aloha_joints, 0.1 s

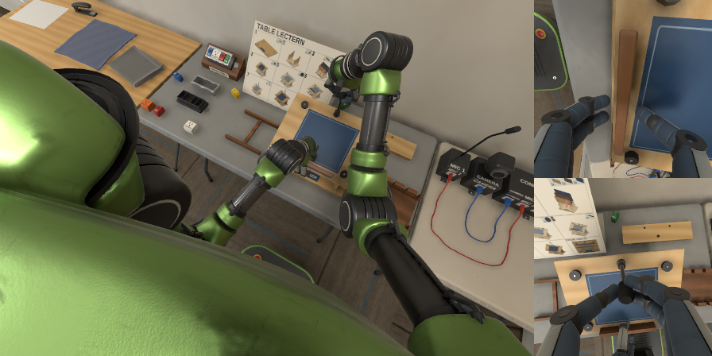R joints -28 38 93 24 -96 120, 643 88 1073, 35 -6 -93, -2 -100 6, 6, tips 0 -12 143, 12 10 145, -12 13 145. L joints -16 -11 123 -3 -56 -161, 485 87 884, 23 -23 -95, 97 -2 25, 32, tips 0 24 145, 12 -25 147, -12 -25 147. Torso joints 620. Base. Camera 83 31 1603, 36 20 -91, 50 -87 0
[-0.285, -0.199, 2.147, -0.057, -0.980, -2.816, 0.26, 0.000, 0.024, 0.145, 0.012, -0.025, 0.147, -0.012, -0.025, 0.147, -0.480, 0.663, 1.625, 0.413, -1.669, 2.101, 0.05, 0.000, -0.012, 0.143, 0.012, 0.010, 0.145, -0.012, 0.013, 0.145, 0.620, 0.000, 0.000, 0.000]

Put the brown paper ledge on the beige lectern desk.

[-0.281, -0.190, 2.121, -0.052, -0.972, -2.819, 0.30, 0.000, 0.031, 0.147, 0.012, -0.025, 0.147, -0.012, -0.025, 0.146, -0.475, 0.659, 1.592, 0.416, -1.641, 2.085, 0.00, 0.000, 0.015, 0.128, 0.012, -0.017, 0.129, -0.012, -0.017, 0.128, 0.620, 0.000, 0.000, 0.000]
